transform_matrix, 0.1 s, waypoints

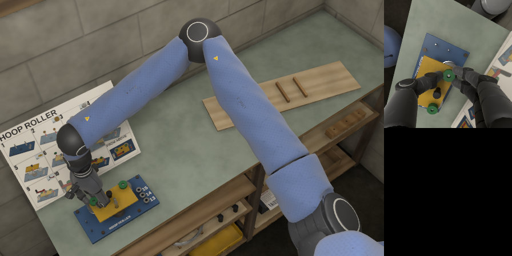R 701 -522 81, 0 0 -100, 81 -59 0, 18, tips 0 -22 176, 15 19 178, -15 19 178. Base. Camera 376 228 1407, 0 -62 -79, -100 2 -2
matrix: 0.588 0.809 0.002 0.701 0.809 -0.588 -0.003 -0.522 -0.001 0.003 -1.000 0.081; gripper: 0.018; thumb: 0.000 -0.022 0.176; index: 0.015 0.019 0.178; middle: -0.015 0.019 0.178
base: 0.000 0.000 0.000

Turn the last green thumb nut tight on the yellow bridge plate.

matrix: 0.579 0.815 0.001 0.700 0.815 -0.579 -0.002 -0.522 -0.001 0.002 -1.000 0.080; gripper: 0.017; thumb: 0.000 -0.023 0.176; index: 0.015 0.020 0.178; middle: -0.015 0.020 0.178
base: 0.000 0.000 0.001
